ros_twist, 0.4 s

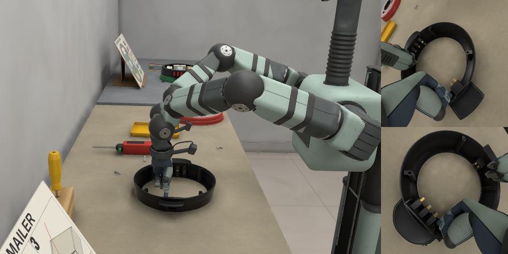R 524 -122 31, -4 -64 -77, 6 76 -64, 0, tips 18 37 68, 15 39 104, 5 37 62, -8 34 55. L 520 79 45, 2 47 -88, 4 88 47, 0, tips 18 -37 68, 15 -39 104, 5 -37 62, -9 -34 56. Base. Camera 516 1115 611, -5 -94 -33, -100 4 5

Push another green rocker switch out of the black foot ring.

right_twist: {linear: {x: -0.118, y: 0.045, z: -0.004}, angular: {x: 0.00, y: 0.00, z: -0.03}}
right_gripper: {position: 0.000}
right_thumb: {thumb_x: 0.000, thumb_y: 0.000, thumb_z: 0.000}
right_index: {index_x: 0.000, index_y: 0.000, index_z: 0.000}
right_middle: {middle_x: 0.000, middle_y: 0.000, middle_z: 0.000}
right_ring: {ring_x: 0.000, ring_y: 0.000, ring_z: 0.000}
left_twist: {linear: {x: -0.084, y: 0.008, z: -0.003}, angular: {x: 0.00, y: 0.00, z: 0.00}}
left_gripper: {position: 0.000}
left_thumb: {thumb_x: 0.000, thumb_y: 0.000, thumb_z: 0.000}
left_index: {index_x: 0.001, index_y: 0.001, index_z: 0.003}
left_middle: {middle_x: 0.000, middle_y: 0.000, middle_z: 0.000}
left_ring: {ring_x: 0.000, ring_y: 0.000, ring_z: 0.000}
cmd_vel: {linear: {x: 0.000, y: 0.000}, angular: {z: 0.000}}
